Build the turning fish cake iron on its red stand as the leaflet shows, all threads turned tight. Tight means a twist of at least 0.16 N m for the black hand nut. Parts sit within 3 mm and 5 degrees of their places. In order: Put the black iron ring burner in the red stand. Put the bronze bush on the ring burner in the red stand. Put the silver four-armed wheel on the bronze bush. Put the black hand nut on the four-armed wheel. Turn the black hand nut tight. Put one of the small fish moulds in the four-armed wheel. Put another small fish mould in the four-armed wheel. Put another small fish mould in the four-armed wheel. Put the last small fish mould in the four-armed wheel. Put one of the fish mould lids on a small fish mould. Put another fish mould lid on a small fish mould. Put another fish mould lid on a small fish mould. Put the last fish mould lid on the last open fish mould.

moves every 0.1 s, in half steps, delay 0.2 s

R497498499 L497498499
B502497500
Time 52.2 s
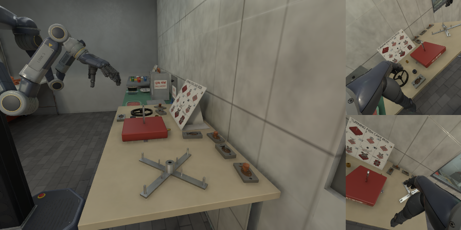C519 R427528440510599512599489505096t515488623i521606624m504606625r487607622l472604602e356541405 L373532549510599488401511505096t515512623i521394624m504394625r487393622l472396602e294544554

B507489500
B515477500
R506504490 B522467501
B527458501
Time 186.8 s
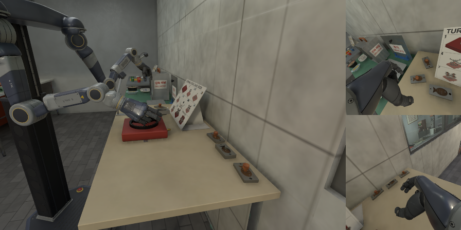C519 R481559424558558558570501429050t515514624i524579625m506580625r490541566l479539560e357553413 L452543599521597490456500410048t515497624i515411625m507457574r490460566l479461560e391545537

hold
L504516495500506500500t500501500i500498500
L512538493501516502500
L523562488502524503500
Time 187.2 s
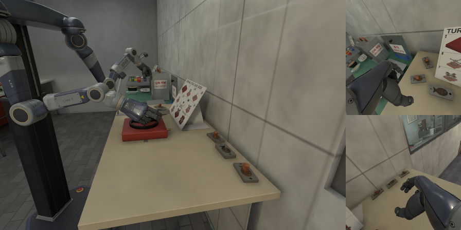C519 R481559424558557558570501429050t515514624i524579625m506580625r490541566l479539560e357553413 L452543599521597490456500410048t515497624i515411625m507457574r490460566l479461560e391545537

L532578483502532503500
L536588479504536502500
L538592478504536502500
L539594479504536502500
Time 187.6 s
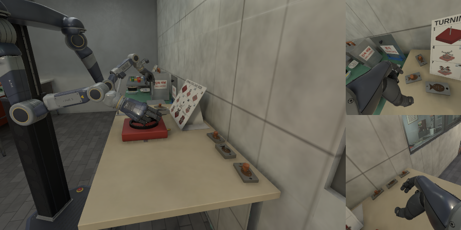C519 R481559424558557558570501429050t515514624i524579625m506580625r490541566l479539560e357553413 L457556596516598488441500419049t515497624i515409625m507457574r490460566l479461560e387547535

L537594480504538502500
L537590480505536501500
L535582481505534501500
L526564485503526501500
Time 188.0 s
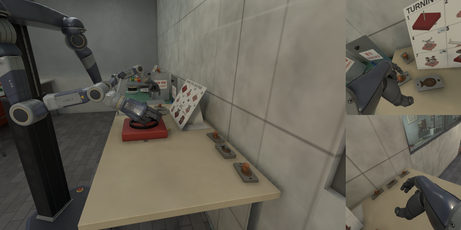C519 R481559424558557558570501429050t515514624i524579625m506580625r490541566l479539560e357553413 L466577592510599486421499438049t515497624i515409625m507457575r490460566l479461560e385548534

L516542488503518501500
L508518493
hold
hold
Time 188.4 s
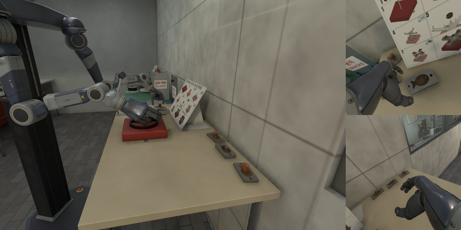C519 R481559424558558558570501429050t515514624i524579625m506580625r490541566l479539560e357553413 L472592589506599487410499455049t515497624i515409625m507457575r490460566l479461560e386547535

L505510488501502497500
L512524477
L517540466500504500500
L518548464t500496500i500504500
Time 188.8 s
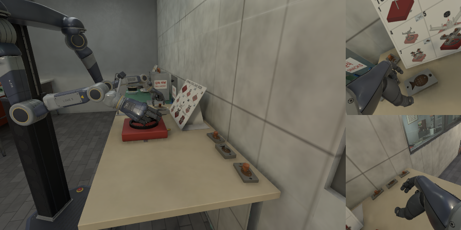C519 R481559424558557558570501429050t515514624i524579625m506580625r490541566l479539560e357553413 L473593588506599488410500457049t515497624i515409625m507457575r490460566l479461560e386547535

L515544470502502499500t500489500i500512500
L508532482t500489500
L501516490t500490500i500511500
L497504495499500498500t500502500i500505500
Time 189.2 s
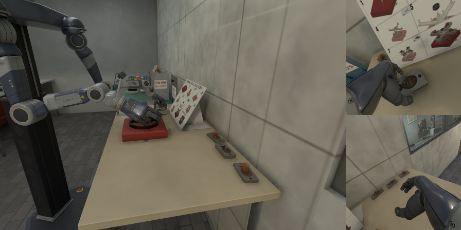C519 R481559424558558558570501429050t515514624i524579625m506580625r490541566l479539560e357553413 L477603581506599488409500459042t515493625i515414626m507457575r490460566l479461560e387548533

Lt501497500i501506500m500500499r500500499
Lt502489499i502512498m500500497r500500497l500500498
Lt501481497i502517497l501500497
Lm500500497r500500497
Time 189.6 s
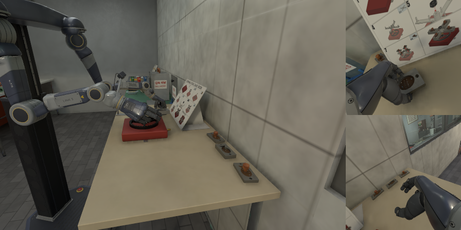C519 R481559424558557558570501429050t515514624i524579625m506580625r490541566l479539560e357553413 L477605580507599487409501459036t515489625i515421626m507457574r490460566l479461560e387548533

Lt501480497i502518497m500500497r500500497l501499497
Lm500500497r500500497
L499494498m500500497r500500497l500500498
L497480495500502500500m500500497r500500497l500500498
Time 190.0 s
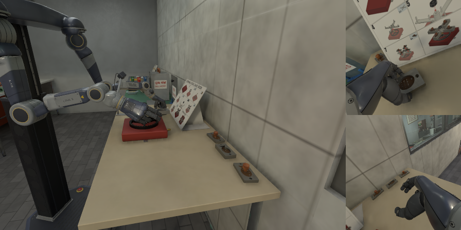C519 R481559424558557558570501429050t515514624i524579625m506580625r490541566l479539560e357553413 L477605580507599487409501459033t515487624i515422625m507456570r490460562l479461556e386548533

L496460489500506500500
L490438471500514500500m500500497r500499498l500499498
L483424452500524500500
L480420440500530500500
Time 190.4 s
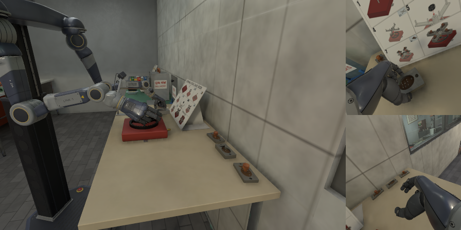C519 R481559424558558558570501429050t515514624i524579625m506580625r490541566l479539560e357553413 L477602579506599487408501460033t515487624i516422625m507456567r490460559l479460553e386548532

L479422433500534500500m500499498r499499499l500499499
L478424432500536500500
L477424430500536500500
L476424428498536501500r500499499l500499499
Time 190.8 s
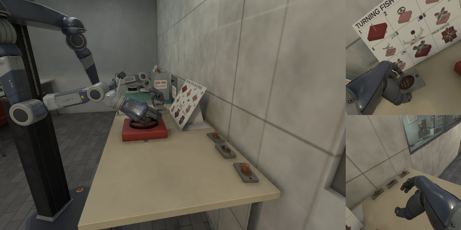C519 R481559424558557558570501429050t515514624i524579625m506580625r490541566l479539560e357553413 L473586567504599487402501480033t515487624i516422625m507456564r490459557l479459552e382550530

L476426428498536501500
L478426427498536501500
L478426427498536501500
L476432428500538500500
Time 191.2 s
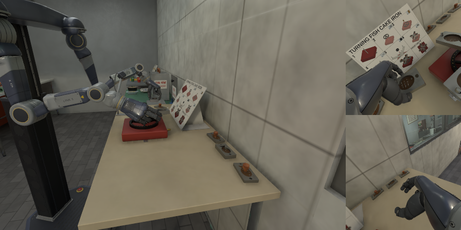C519 R481559424558557558570501429050t515514624i524579625m506580625r490541566l479539560e357553413 L468570552500599487400501507034t515487624i516422625m507455563r490458556l478458551e381550529

L476440428500538500500
L476448428498536501500
L478456427498536501500
L477468425498538501500
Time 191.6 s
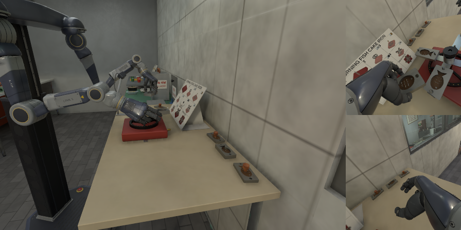C519 R481559424558557558570501429050t515514624i524579625m506580625r490541566l479539560e357553413 L463556537496599488406501534034t515487624i516422625m507455563r490458556l478458551e384549529

L475478426500538500500
L476488428500536500500t503481498i501518497r500499500
L476494428498536501500
L476502428498536501500
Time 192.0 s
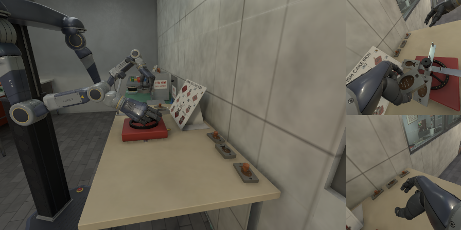C519 R481559424558557558570501429050t515514624i524579625m506580625r490541566l479539560e357553413 L459550521493599489419500559034t515487624i516422625m507455563r490458556l478458551e387548529

L476506428500536500500e501500497
L476508428500536500500
L476508428500536500500
L476508428500536500500t500481497
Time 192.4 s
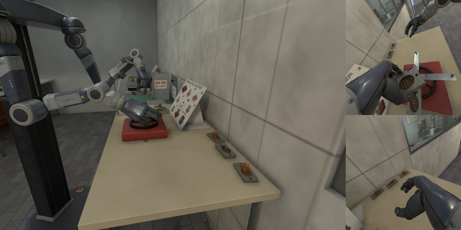C519 R481559424558557558570501429050t515514624i524579625m506580625r490541566l479539560e357553413 L454550505490599492438500578034t516487625i515422625m507455563r490457556l478458551e388549527

L476506428500534500500
L475506431497534499500
L477506437497532499500
L482504450500524500500
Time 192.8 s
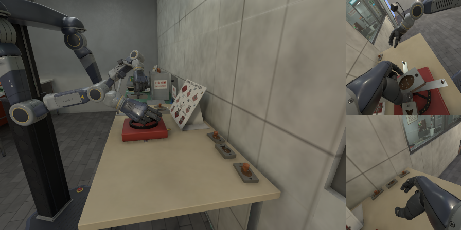C519 R481559424558557558570501429050t515514624i524579625m506580625r490541566l479539560e357553413 L449552490487599495461499592034t516487625i515422625m507455563r490457556l478458551e389548525

L488502468500516500500
L493502483
L497502495500502500500
L498502501
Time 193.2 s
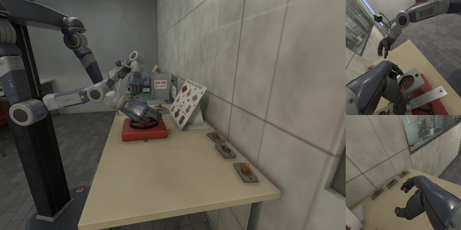C519 R481559424558557558570501429050t515514624i524579625m506580625r490541566l479539560e356553413 L445554479487599497480500598034t516487625i515422625m507455563r490457556l478458551e391548523

hold
hold
hold
hold
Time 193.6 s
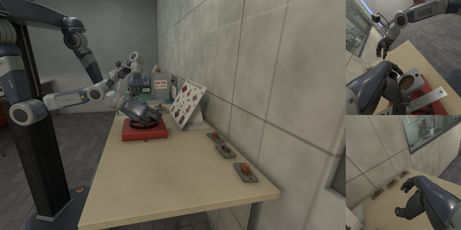C519 R481559424558557558570501429050t515514624i524579625m506580625r490541566l479539560e356553413 L445555478487599497481500598034t516487625i515422625m507455563r490457556l478458551e391548523

hold
L497498502
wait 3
L486494508499502498500
L475494517
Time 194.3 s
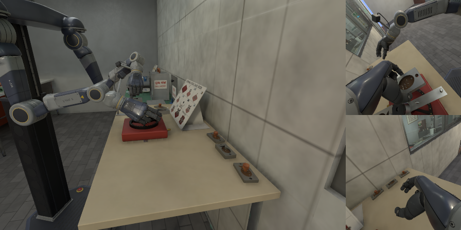C519 R481559424558557558570501429050t515514624i524579625m506580625r490541566l479539560e356553413 L445555478487599497480500598034t516487625i515422625m507455563r490457556l478458551e390548523

L465504528499504498500
L458518532497504499500
L460534531497504499500
L468542524
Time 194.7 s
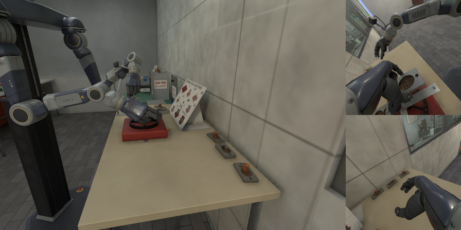C519 R481559424558557558570501429050t515514624i524579625m506580625r490541566l479539560e356553413 L440556483488599497483501598034t516487625i515422625m507455563r490457556l478458551e386549524

L477538516500502500500
L485526509
L491512505
hold
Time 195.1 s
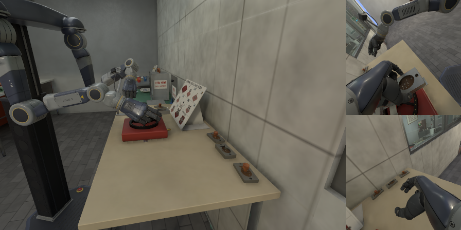C519 R481559424558557558570501429050t515514624i524579625m506580625r490541566l479539560e357553413 L434564487488599496484503599034t516487625i515422625m507455563r490457556l478458551e375553523

L498498501
hold
Lt500481497i502519497
L497500499501500497500
L497504499502500496500
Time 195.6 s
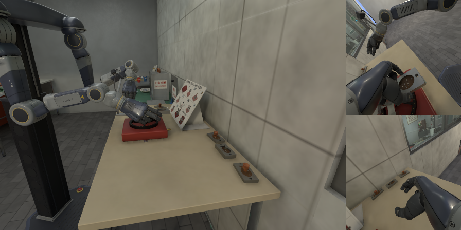C519 R481559424558557558570501429050t515514624i524579625m506580625r490541566l479539560e357553413 L433565488488599496484502599034t516487625i515422625m507455563r490457556l478458551e373553522

L497506499
L497508499
L497508499
L497508499
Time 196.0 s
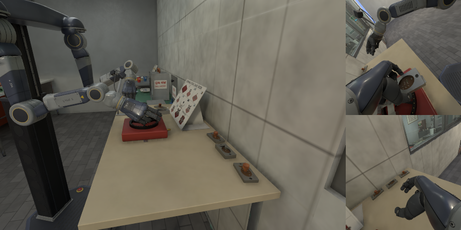C519 R481559424558557558570501429050t515514624i524579625m506580625r490541566l479539560e357553413 L433567488489599497484501599033t515487624i516422626m507455563r490457556l478458551e372553522

L497508499
L497510499
L497510499
L497508499
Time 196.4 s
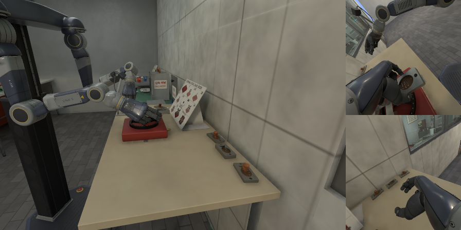C519 R481559424558557558570501429050t515514624i524579625m506580625r490541566l479539560e357553413 L433569488489599497484502599033t514487624i516422626m507455563r490457556l478458551e371553522

L497508499
L497508499
L497508499
L497508499
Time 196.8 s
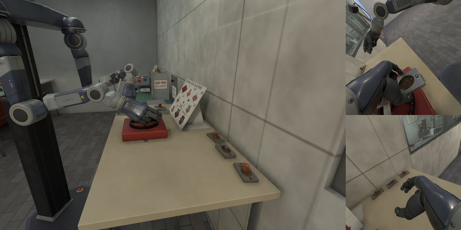C519 R481559424558557558570501429050t515514624i524579625m506580625r490541566l479539560e357553413 L433572488489599497484501599033t514487624i516422626m507455563r490457556l478458551e370553521

L497508499
L498508501
L498508501
L497508499t502481497
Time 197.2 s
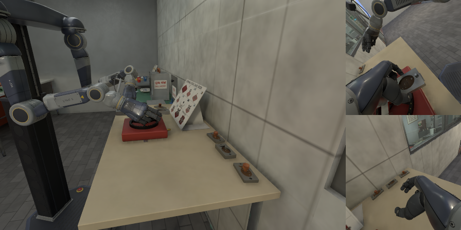C519 R481559424558557558570501429050t515514624i524579625m506580625r490541566l479539560e357553413 L433574488489599497484502599033t514487624i516422626m507455563r490457556l478458551e369554521

hold
hold
hold
L500500500499500503500t501490499i500510499
L500498500499500505500t499500500i500501500
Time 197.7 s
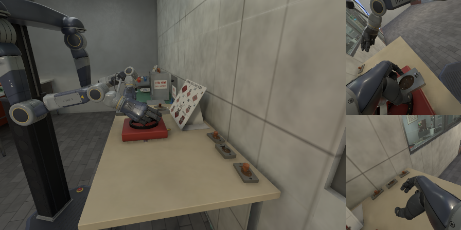C519 R481559424558557558570501429050t515514624i524579625m506580625r490541566l479539560e357553413 L433576488489599497484502599033t515487624i516422626m507455563r490457556l478458551e368554521

L500496500499500505500t500501500i500499500
L500496500499500505500t500502500i501497500
Lt500503500i500496500
Lt500507500i500492500m500501503r500501502l500501501
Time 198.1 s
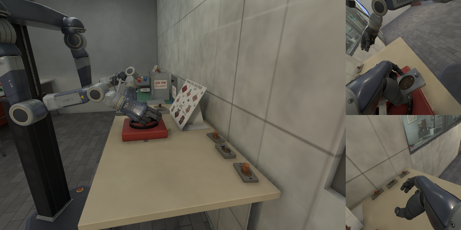C519 R481559424558557558570501429050t515514624i524579625m506580625r490541566l479539560e357553413 L433575488486599496484502599036t514489625i515420626m507455563r490457556l478458551e369554521

Li499492500m500501506r500502504l501503503
Lm500500506r500501503l500502504
R496498498 L498496501m500500506r500501506l501502504
R493492483 L500482500501498502500m500500505l501501505
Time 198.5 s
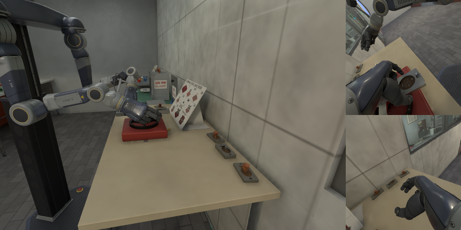C519 R481559424558557558570501429050t515514624i524579625m506580625r490541566l479539560e357553413 L433575488485599496484502599045t514495625i515412626m507456566r490458558l478459552e370553521

R488484463 L504464502500494504500m499500504r500501505
R480476440500502500500 L514454504497486511500r500500502l500500503
R474470420 L525450504496476516500m500500501r500500502
R473466411500502500500 L532454507495472519500
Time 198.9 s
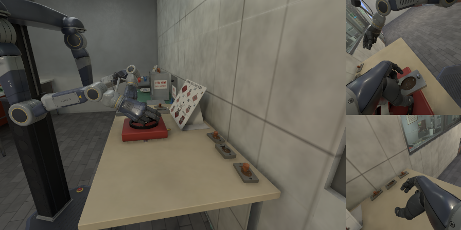C519 R480557420558557558570501429050t515514624i524579625m506580625r490541566l479539560e356553412 L434571488483598496482501598048t515496624i515410626m506456573r490460564l479461558e372553522

R473464407500504500500 L533458508493472520500
R471462408498504501500 L531462509491472520500
R471462408497502502500 L530464508491472520500
R471462408496502505500 L530464508491472520500
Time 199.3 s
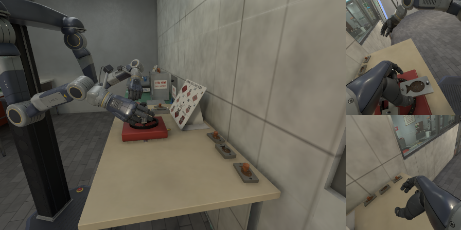C519 R474551401559557556568501427050t515514624i524579625m506580625r490541566l479539560e356553410 L440561489472595487463502593048t514496624i515410626m506456574r490460566l479461559e382551524

R473462407494502506500 L530462508490472518500
R473460407492502507500 L529464510487470517500
R473462407490504511500 L529464510487470517500
R471462408489504513500 L529466510487472517500
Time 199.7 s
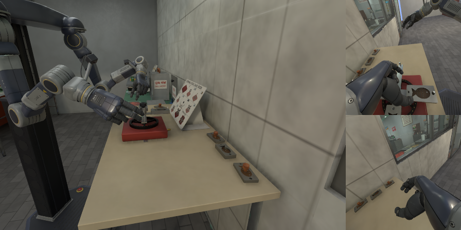C519 R469543381559561553567500426050t515514624i524579625m506580625r490541566l479539560e361551406 L447553490462589473444501583048t514496624i515410626m506456574r490460566l479461559e389548525

R472460410488502514500 L528466509486472515500
R474460409486502515500 L528466509485470514500
R474462409485504518500 L529464510484472512500
R473462411485504518500 L528464511484472512500
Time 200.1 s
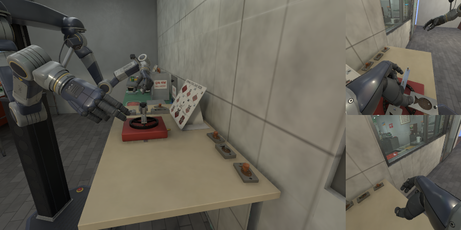C519 R463535360554570547565500424050t515514624i524579625m506580625r490541566l479539560e370547397 L454545491459580455427501569048t514496624i515410626m506456574r490460566l479461559e393547526

R475464419484502516500 L527466510483470510500
R480472440488502512500 L527466510482470508500
R487480459493502509500 L528466511483468507500
R492488479496500505500 L529466510487466505500
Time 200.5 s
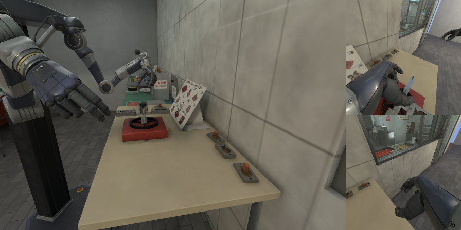C519 R457527340545581538564500423050t515514624i524579625m506580625r490541566l479539560e378538384 L461537493464569437414501550048t514496624i515410626m506456574r490460566l479461559e395546526

L531466509489466504500
L531466509490466503500
L531468509494466501500
L531470509496464500500
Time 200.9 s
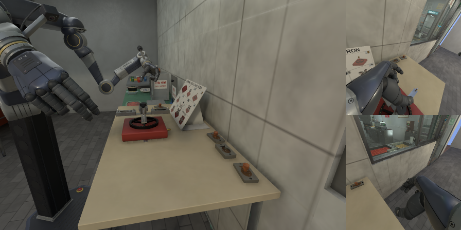C519 R455525334541584535564501423050t515514624i524579625m506580625r490541566l479539560e380535380 L468530494479560423404501527048t514496624i515410626m506456574r490460566l479461559e394546525

L530472508498464501500
L530472508500464500500
L532470507500464500500
L532472507500464500500
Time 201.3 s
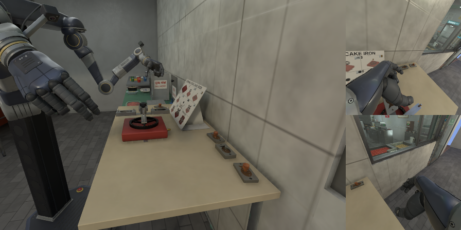C519 R455525335542584535564500423050t515514624i524579625m506580625r490541566l479539560e380535380 L476523496499558418400500501048t514496624i515410626m506456574r490460566l479461559e394546523

L532472507500464500500
L532470507500464500500
L532470507500464500500e516492495
L532470507499462498500
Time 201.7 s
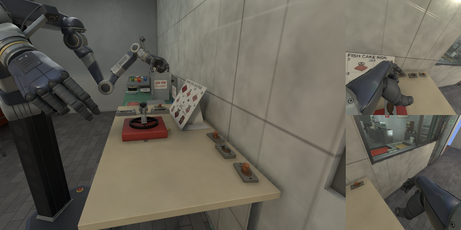C519 R455525335542584535564500423050t515514624i524579625m506580625r490541566l479539560e380535380 L485517497521558421403500474048t514496624i515410626m506456574r490460566l479461559e396545521

L531472505500464500500
L531472505500466500500
L530474503500468500500
L523480503500474500500
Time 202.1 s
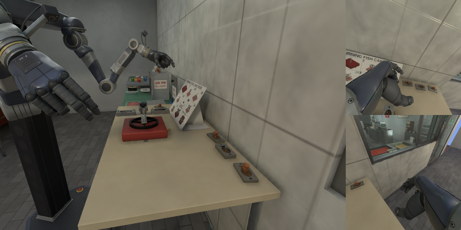C519 R455525335542584535564500423050t515514624i524579625m506580625r490541566l479539560e380535380 L493511499542557430414500449048t514496624i515410626m506456574r490460566l479461559e400543519

L514486504500482500500
hold
L499498503
hold
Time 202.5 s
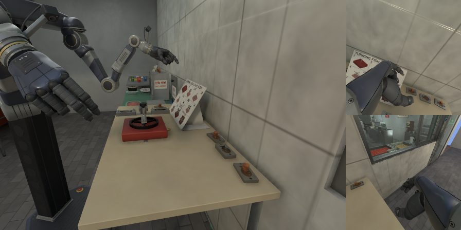C519 R456525335542584535564500423050t515514624i524579625m506580625r490541566l479539560e380535380 L499506500555558439426500433048t514496624i515410626m506456574r490460566l479461559e404541516

hold
L498498501
hold
R498500504
R499498505
hold
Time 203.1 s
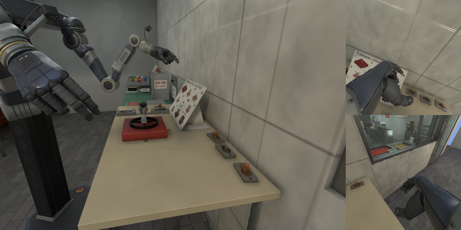C519 R455525335542584535564500423050t515514624i524579625m506580625r490541566l479539560e380535380 L500506500555558440426500433048t514496624i515410626m506456574r490460566l479461559e404540516

hold
hold
B500499502
B499497508
B498493516
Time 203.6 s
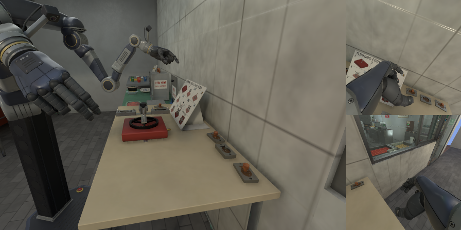C519 R456525335542584535564500423050t515514624i524579625m506580625r490541566l479539560e380535381 L499506500555558440426500433048t514496624i515410626m506456574r490460566l479461559e404540516

B498489525
B498485533
B497481541
B496478548
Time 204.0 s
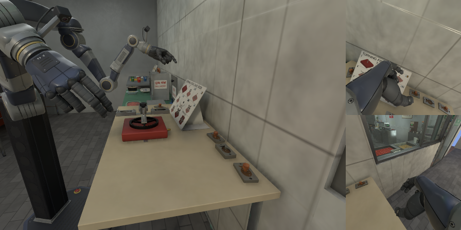C519 R462525340540584537568500427050t515514624i524579625m506580625r490541566l479539560e382535380 L496506507558558443430500428048t514496624i515410626m506456574r490460566l479461559e401540517

B496475555
B496473562
B496471567
B496468571
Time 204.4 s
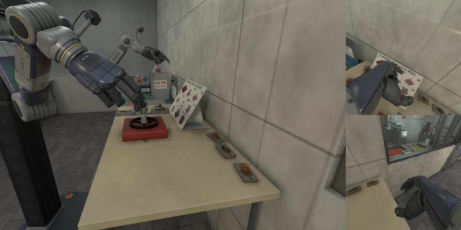C519 R477525351533584543578500438050t515514624i524579625m506580625r490541566l479539560e392535379 L485506521566558452442500418048t514496624i515410626m506456574r490460566l479461559e391540517

B496466575
B496465578
L497498499502498499500 B495464580
B495464581
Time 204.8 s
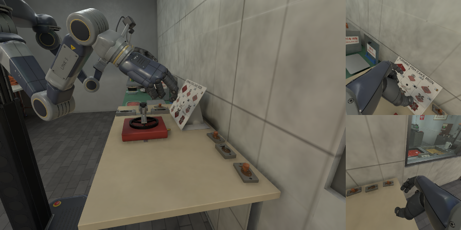C519 R496525372523584549590500457050t515514624i524579625m506580625r490541566l479539560e406535381 L466506540575558468462500408048t514496624i515410626m506456574r490460566l479461559e375540515

L497500499500500500500 B496464582
B496464581
B495464579
R499500498 B495466576
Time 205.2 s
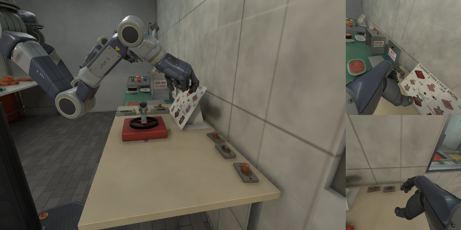C519 R510525400510584553598500480050t515514624i524579625m506580625r490541566l479539560e421535386 L440506556581558489486500401048t514496624i515410626m506456574r490460566l479461559e358541509

B496467573
B496469569
B496472564
B496475557
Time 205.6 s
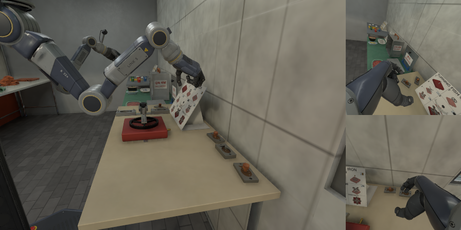C519 R518525428498584554600500503050t515514624i524579625m506580625r490541566l479539560e434535395 L414506563581558507509500400048t514496624i515410626m506456574r490460566l479461559e344541499

B497477551
B497480544
B497484536
B498488528
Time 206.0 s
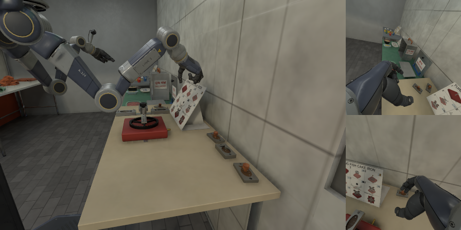C519 R519525450489584553598500520050t515514624i524579625m506580625r490541566l479539560e442535403 L393506566579558521526500403048t514496624i515410626m506456574r490460566l479461559e335541490

B499491520
B499495512
hold
hold
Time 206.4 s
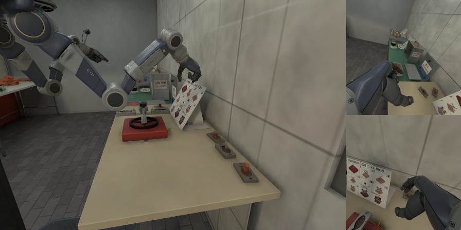C519 R518525460485584552596500528050t515514624i524579625m506580625r490541566l479539560e446535408 L384506565577558527533500406048t514496624i515410626m506456574r490460566l479461559e331541485

hold
hold
hold
hold
